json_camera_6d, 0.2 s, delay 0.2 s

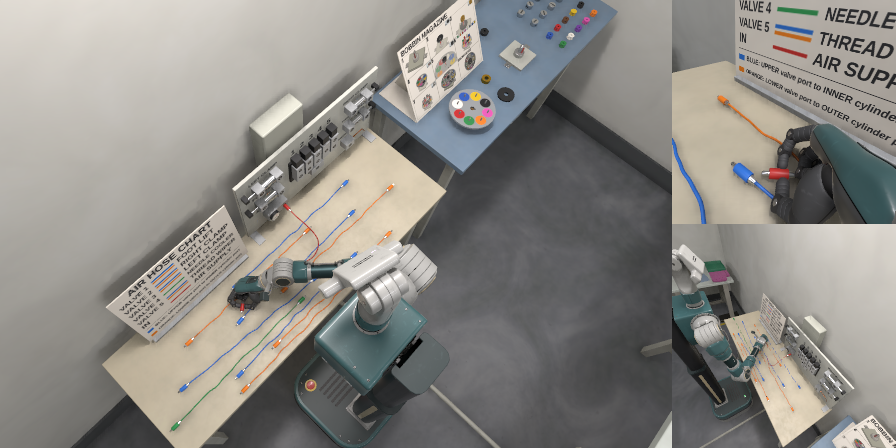R -309 274 1722, -23 78 58, -94 -34 8, 1, tips 17 34 106, 25 56 107, 6 43 71, -10 40 63, -21 39 57. Base. Camera 1702, 4 -39 -92
{"arm": {"position": [-0.309, 0.274, 1.722], "rotation": [-0.262, 0.525, -0.810, -0.937, -0.340, 0.083], "gripper": 0.001, "thumb": [0.017, 0.034, 0.106], "index": [0.025, 0.056, 0.107], "middle": [0.006, 0.043, 0.071], "ring": [-0.010, 0.040, 0.063], "little": [-0.021, 0.039, 0.057]}, "base": [0.000, 0.000, 0.000]}

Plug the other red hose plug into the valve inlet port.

{"arm": {"position": [-0.293, 0.248, 1.684], "rotation": [-0.281, 0.485, -0.828, -0.929, -0.353, 0.109], "gripper": 0.000, "thumb": [0.019, 0.044, 0.102], "index": [0.021, 0.047, 0.103], "middle": [0.006, 0.043, 0.066], "ring": [-0.010, 0.040, 0.058], "little": [-0.021, 0.040, 0.053]}, "base": [0.000, 0.000, 0.000]}
